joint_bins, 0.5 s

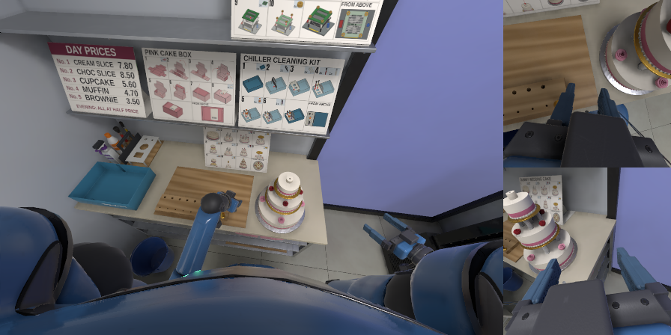R joints 78 -1 107 70 -111 -80, 331 -464 292, 81 42 -40, 46 -89 1, 94. L joints -15 -16 126 5 -81 -10, 420 104 214, 45 -22 -87, -43 -90 0, 40. Torso joints 845. Base. Camera 102 5 940, 58 4 -82, 7 -100 0

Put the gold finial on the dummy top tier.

128 128 128 128 128 128 255 183 106 96 149 176 83 107 128 128 128 128
